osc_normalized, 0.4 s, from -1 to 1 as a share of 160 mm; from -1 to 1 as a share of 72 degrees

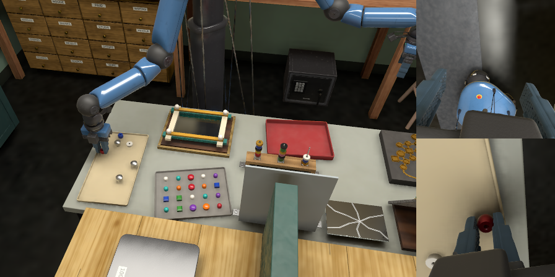R 191 -671 25, 0 0 -100, -66 -75 0, 20. L 547 528 170, 0 0 -100, 57 -82 0, 94. Base. Camera 1187 -816 1078, -58 36 -73, 53 85 0

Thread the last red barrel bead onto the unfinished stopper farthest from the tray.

[0.016, 0.013, 0.052, 0.000, 0.000, 0.000, 0.77, 0.000, 0.000, 0.000, 0.000, 0.000, 0.000, -1.00, 0.000, 0.000, 0.000]
